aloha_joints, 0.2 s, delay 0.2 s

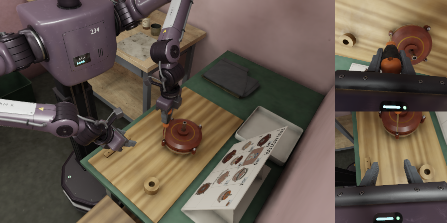R joints 112 55 -124 121 -31 20 71, 419 -56 211, 0 67 -74, 100 0 -1, 52. L joints 133 23 -133 112 -54 28 -171, 448 116 230, 0 1 -100, -28 96 0, 33. Torso joints 813. Base. Camera 865 -372 924, -45 53 -72, 70 71 8
[2.318, 0.400, -2.323, 1.954, -0.947, 0.480, -2.987, 0.30, 1.952, 0.959, -2.167, 2.107, -0.542, 0.351, 1.235, 0.48, 0.813, 0.000, 0.000, 0.000]

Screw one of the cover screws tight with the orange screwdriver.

[2.325, 0.405, -2.319, 1.954, -0.950, 0.492, -2.988, 0.21, 1.953, 0.959, -2.167, 2.108, -0.542, 0.351, 1.235, 0.48, 0.813, 0.000, 0.000, 0.000]
